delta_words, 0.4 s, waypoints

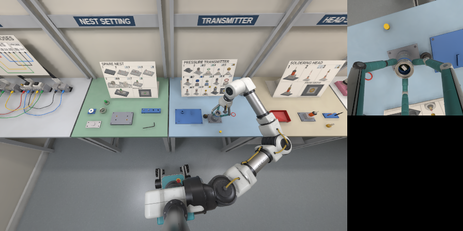R 326 828 429, 0 100 0, -71 0 70, 44, tips 0 -29 199, 23 13 199, -25 15 199. Base. Camera 1776, 0 90 45, 100 1 0

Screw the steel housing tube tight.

R right 0 ccw 52 open 12t500494500i508504500m496502500 B500500500
